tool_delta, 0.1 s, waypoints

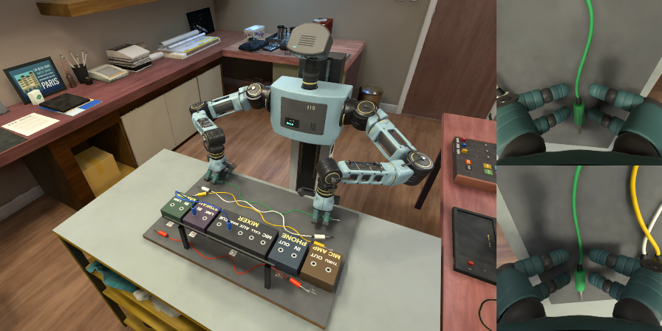R -151 766 893, 0 100 0, -58 0 -82, 22, tips 19 -19 109, 19 19 109, -19 20 109, -19 -20 109. L 230 767 667, 0 100 0, 34 0 94, 22, tips 19 19 109, 19 -19 109, -19 -19 109, -19 19 109. Base. Camera 777, -3 61 79, 100 4 0

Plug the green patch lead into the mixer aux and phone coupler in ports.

R500500503500500500493t500505500i500495500m500495500r500505500 L500500502500500499493t500495500i500505500m500505500r500495500 B500500500
